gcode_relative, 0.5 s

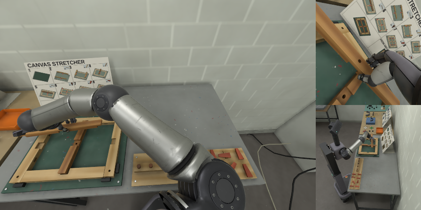R 622 36 84, -3 1 -100, 84 -53 -3, 24, tips 14 21 104, 20 57 105, 3 57 105, -10 56 102. Base. Head -43 48. Camera 109 -55 587, 49 -46 -74, -68 -73 0

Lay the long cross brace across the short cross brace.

G91 G1 X-59.1 Y-10.1 Z-3.8 A-5.0 B-7.2 C-3.0 S8.3
